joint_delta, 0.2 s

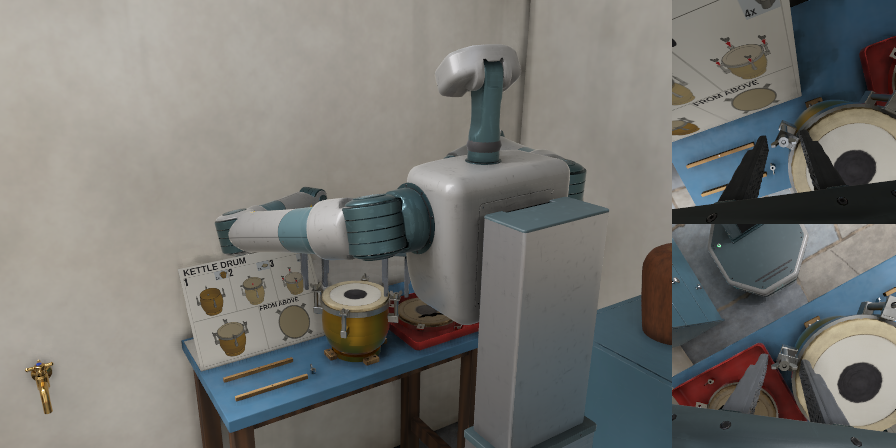R joints 91 27 -112 119 -100 71 -48, 482 -90 204, 0 0 -100, 61 79 0, 46. L joints 75 21 -84 84 -104 89 50, 656 81 204, -1 0 -100, -21 -98 0, 46. Torso joints 829. Base. Camera -806 794 950, 83 -45 -33, -48 -88 -3

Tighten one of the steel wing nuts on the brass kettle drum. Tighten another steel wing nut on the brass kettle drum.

R520493477502506478161500 L488498521501485515848500 T499 B500500500
